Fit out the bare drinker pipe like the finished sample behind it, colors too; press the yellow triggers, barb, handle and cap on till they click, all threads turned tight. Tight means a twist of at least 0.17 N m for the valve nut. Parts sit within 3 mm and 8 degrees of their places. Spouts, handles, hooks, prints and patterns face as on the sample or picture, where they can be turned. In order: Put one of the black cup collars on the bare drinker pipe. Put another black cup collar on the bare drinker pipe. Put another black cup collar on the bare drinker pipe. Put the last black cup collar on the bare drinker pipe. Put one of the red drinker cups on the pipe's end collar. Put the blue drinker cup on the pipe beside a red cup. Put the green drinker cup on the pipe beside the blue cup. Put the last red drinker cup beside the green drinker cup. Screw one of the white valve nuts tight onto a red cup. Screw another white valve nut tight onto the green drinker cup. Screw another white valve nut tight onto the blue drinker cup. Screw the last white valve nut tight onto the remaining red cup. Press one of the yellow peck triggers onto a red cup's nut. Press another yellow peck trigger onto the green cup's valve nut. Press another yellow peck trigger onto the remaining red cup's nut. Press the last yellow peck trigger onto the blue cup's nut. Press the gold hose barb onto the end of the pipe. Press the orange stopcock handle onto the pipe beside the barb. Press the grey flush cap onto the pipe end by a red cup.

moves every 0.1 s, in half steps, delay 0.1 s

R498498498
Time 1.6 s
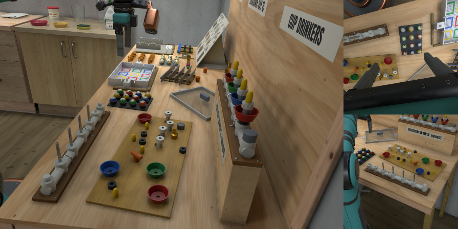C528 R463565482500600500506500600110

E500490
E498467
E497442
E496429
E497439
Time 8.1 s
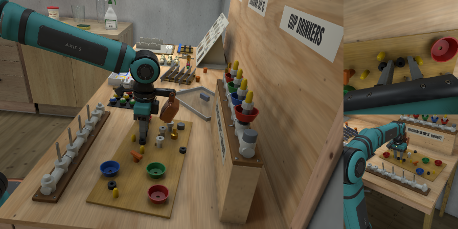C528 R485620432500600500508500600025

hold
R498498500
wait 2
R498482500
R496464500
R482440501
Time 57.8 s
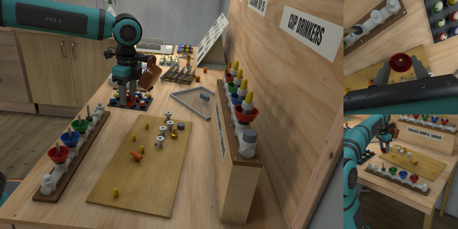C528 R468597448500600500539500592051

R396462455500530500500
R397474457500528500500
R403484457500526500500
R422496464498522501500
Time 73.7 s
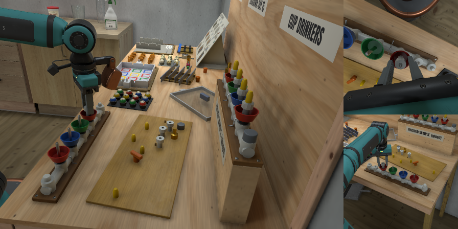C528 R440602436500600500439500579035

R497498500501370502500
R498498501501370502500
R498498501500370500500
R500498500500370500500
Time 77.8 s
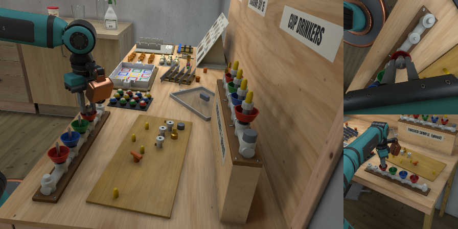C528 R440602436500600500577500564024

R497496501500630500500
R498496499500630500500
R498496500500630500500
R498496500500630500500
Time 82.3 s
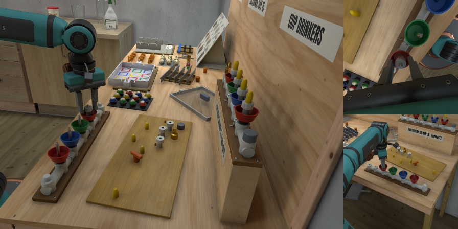C528 R440602436500600500428500431035

R497498499500388500500
R499498498500410500500
R498498498500446500500
R498498500
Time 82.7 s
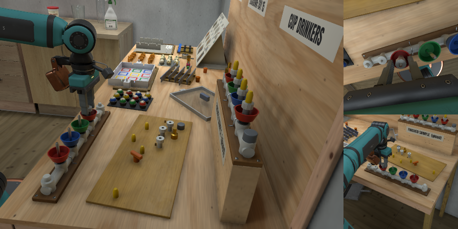C528 R440602436500600500492500400035

hold
R498498500500500500485
hold
hold
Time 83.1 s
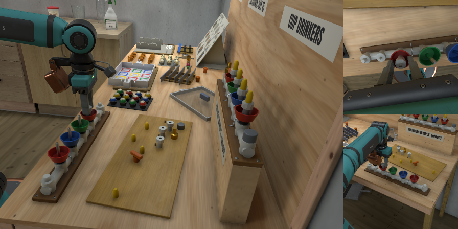C528 R440602436500600500502500400026

hold
R498498500500504500500
R498498500500528500496
R498498500500558500500
R498498500500590500500
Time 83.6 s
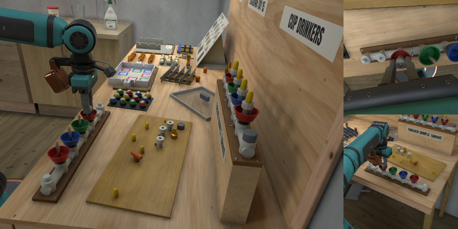C528 R440602436500600500497500400024

R498498500500612500500
R498498501500626500500
R498498501500630500500
R498498501500630500500
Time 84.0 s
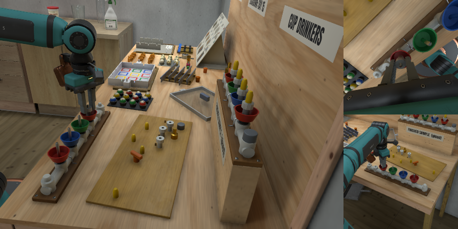C528 R440602436500600500436500423024

R499498502500630500500
R498498499500630500500
R498498499500630500500
R498498500500630500500
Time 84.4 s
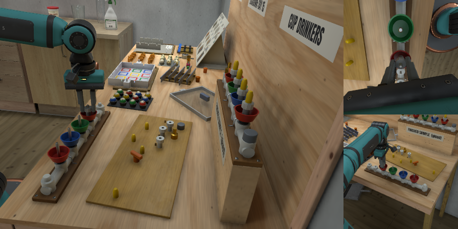C528 R440602436500600500400500495024

R498498500500630500500
R498498501500630500500
R498498501500630500500
R497498500500630500500
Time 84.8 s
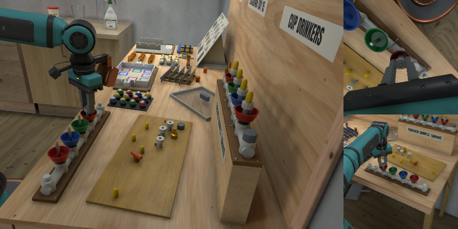C528 R440602436500600500429500571024

R497498501500630500500
R497496501500630500500
R498496500500630500500
R498496500500630500500
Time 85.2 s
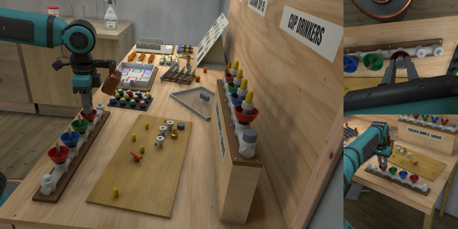C528 R440602436500600500505500600024

R498496501500630500500
R498496501500630500500
R498496501500630500500
R499496502500630500500
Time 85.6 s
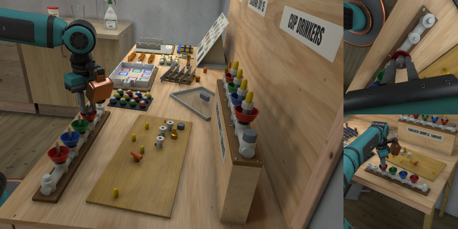C528 R440602436500600500577500564024

R497496501500630500500
R498496501500630500500
R498496500500630500500
R498496500500630500500
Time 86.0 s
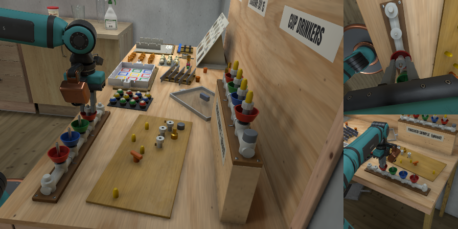C528 R440602436500600500599500486024

R498496501500628500500
R498496501500612500500
R499496501500590500500
R499496502500554500500
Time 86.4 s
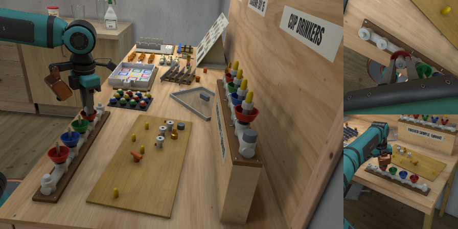C528 R440602436500600500558500419024

hold
hold
R498496499500500500500
hold
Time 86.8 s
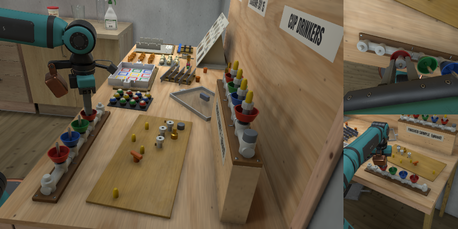C528 R440602436500600500537500407024

R498496499500500500511
hold
hold
R499498502
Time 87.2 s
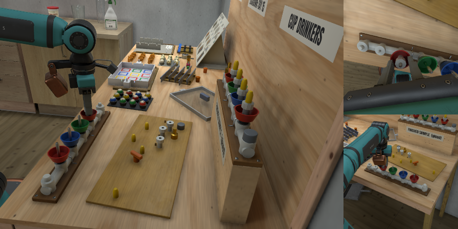C528 R440602436500600500537500407035

R499498502500496500500
R497498501500484500500
R498498499500464500500
R498498499500428500500
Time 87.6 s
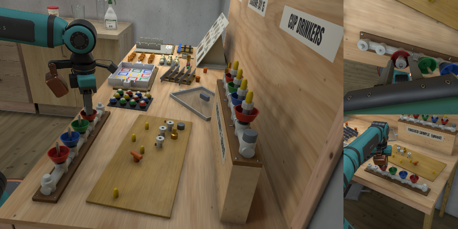C528 R440602436500600500543500410035

R498498499500396500500
R497498501498376499500
R497498500499370499500
R498498501500370500500
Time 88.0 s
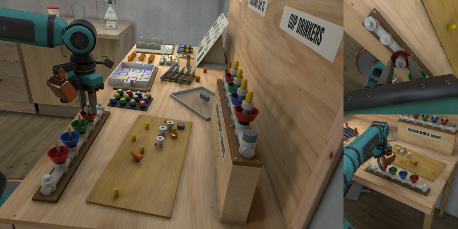C528 R440602436500600500589500454035

R500498500500370500500
R500498500500370500500
R498498500500370498500
R496498499500370500500
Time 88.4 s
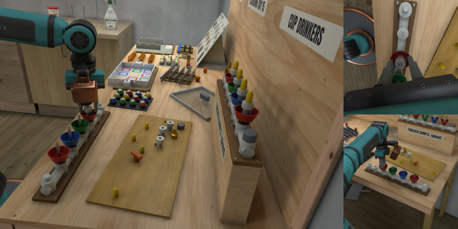C528 R440602436500600500594500535035

R496498498500370500500
R498498499500370500500
R498498501502370499500
R498498501502370499500
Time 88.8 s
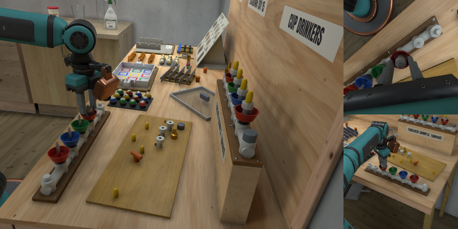C528 R440602436500600500537500593035

R498498501500370500500
R498498500500370500500
R498498500500370500500
R498498499500370500500
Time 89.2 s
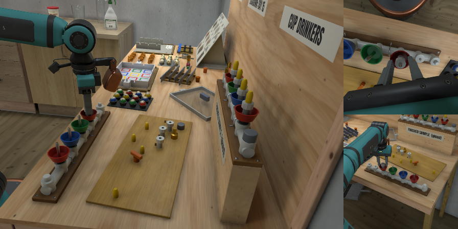C528 R440602436500600500456500590035

R498498499500374500500
R497498500500400500500
R497498499501432502500
R498498501501464502500
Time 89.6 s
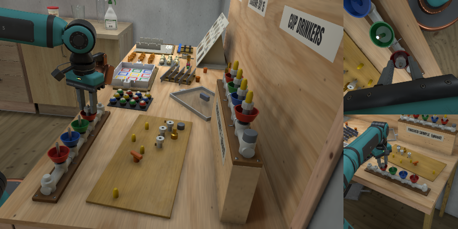C528 R440602436500600500407500538035

R500498500500486500500
hold
R498498499500500500483
hold
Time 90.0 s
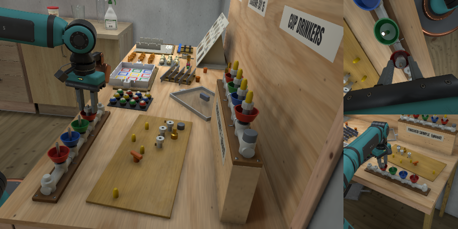C528 R440602436500600500404500528035

hold
hold
R498498501500508500500
R498498501500544500494
R498498501500584500500
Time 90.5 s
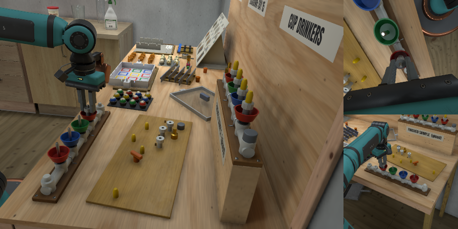C528 R440602436500600500404500528023

R498498501500612500500
R498498501500618500500
R497498500500620500500
R497498500498620499500
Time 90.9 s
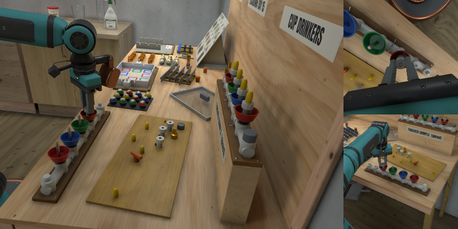C528 R440602436500600500438499579023

R498498499498620499500
R498498499498620499500
R498498500498620500500
R498498500498620500500
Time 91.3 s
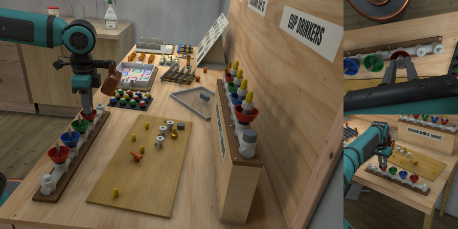C528 R440602436500600501510499599023

R498498501500620500500
R498498501500620500500
R498498501500618500500
R499498502500612500500
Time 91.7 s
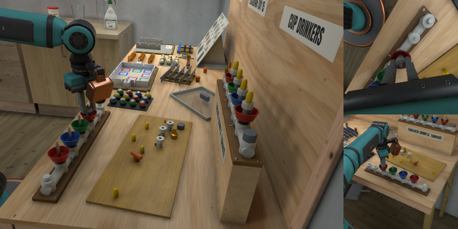C528 R440602436500600500576500565023

R497498501500604500500
R497498501500598500500
R498498500500596500500
R498498500500594500500
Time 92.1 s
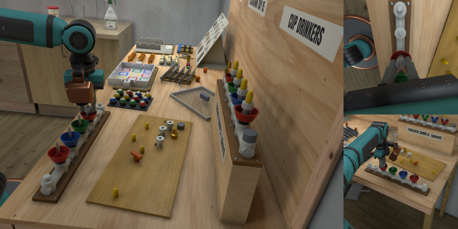C528 R440602436500600500600500506024

R498498500500592500500
R498498500500590500500
R497498499500590500504
R497498499500590500500
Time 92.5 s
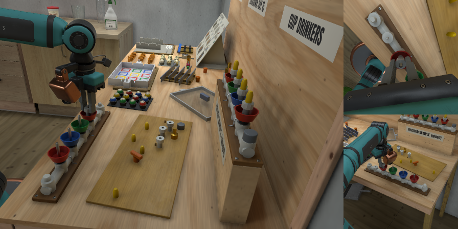C528 R440602436500600500587499451023

R497498500500594500500
R497498500501588501500
R497498500502562501500
hold
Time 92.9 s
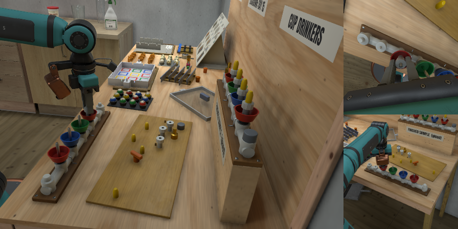C528 R440602436500600499549500413024

hold
hold
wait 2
R498498499500500500512
hold
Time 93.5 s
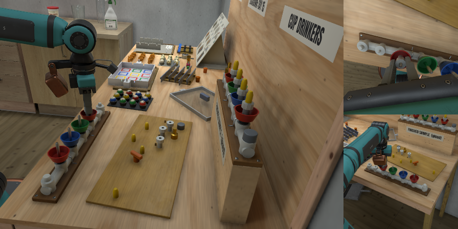C528 R440602436500600500538500407023

hold
hold
R497486501
R497468501
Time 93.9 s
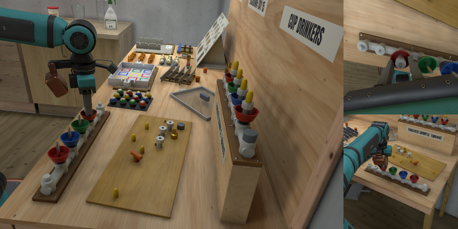C528 R440602436500600500538500407035

R518458503500492500500
R554462505500478500500
R587478509500450500500
R601500510500418500500
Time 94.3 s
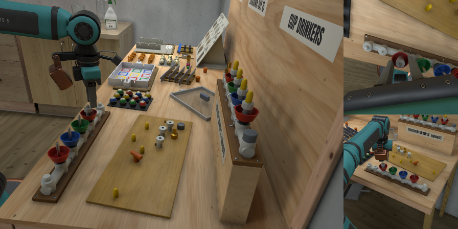C528 R446596436500600500546500411035

R599514509500390500503
R591518508501378498500
R583518507500374497500
R578518509501374497500
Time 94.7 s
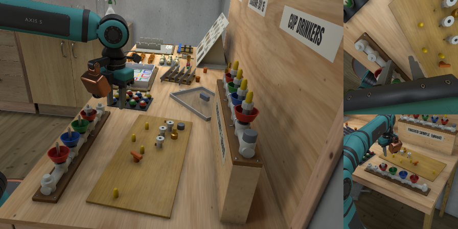C528 R464598438499600500592501460038

R578520508499374498500
R577520508500374500500
R578520507500374498500
R577518507501374498500
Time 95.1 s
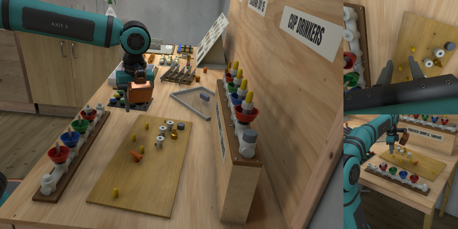C528 R479602440499600500592501539038

R579518506501374498500
R579518506501374498500
R576518506502376499500
R575516507499380498500
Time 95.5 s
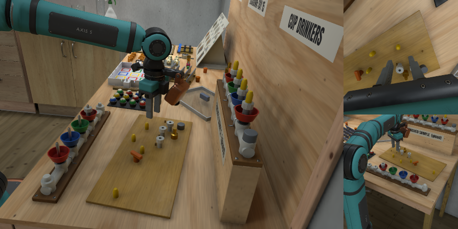C528 R494606441500600500536500593038

R566512507499394498500
R550508504500416500500
R532502501502446500500
hold
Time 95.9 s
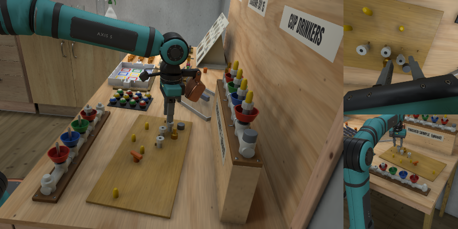C528 R506608442499600500473500596038

R502498501501492498500
hold
hold
hold
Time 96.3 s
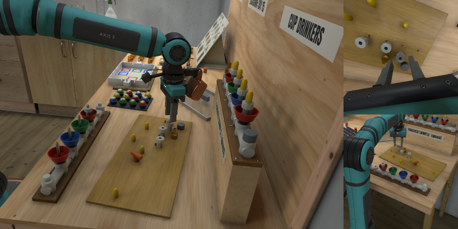C528 R507608442500600500467500594038

R499514497500502500500
R499530497
R499538497
R498532499
R498520499
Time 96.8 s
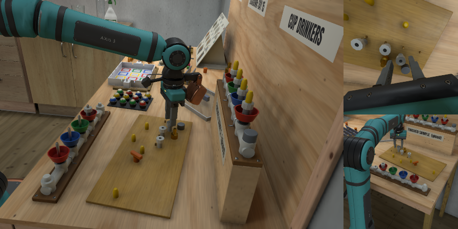C528 R507613442500600500467500595038

hold
hold
R498496499500500500481
hold
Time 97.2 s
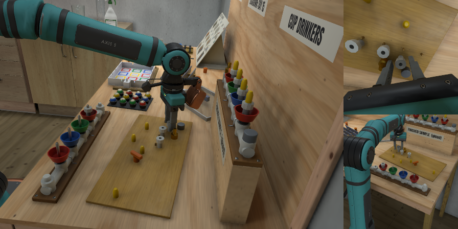C528 R507616442500600500468500595038

hold
hold
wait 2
R499478497
R495456496500498500500
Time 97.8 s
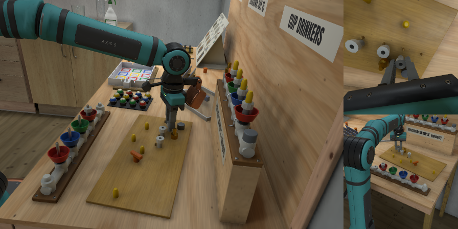C528 R507616442500600500467500595024

R474428491500486500500
R451414483500468500500
R423414473500440500500
R405426467500414500500
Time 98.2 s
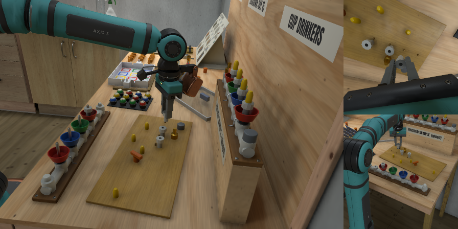C528 R502603440500600500456500590024

R395444463500392500500
R395456462502380501500
R398466462501378502500
R398472464499378503500
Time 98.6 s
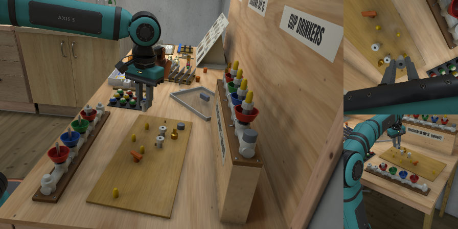C528 R483593434501600500409500541024

R397476465498380501500
R396478463500380500500
R396484463500382500500
R396488463499382502500
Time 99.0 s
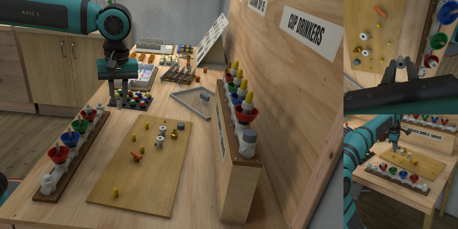C528 R464589427500600501406501466024

R397490464499382502500
R399492465499382502500
R412496470499398501500
R431500477498422501500
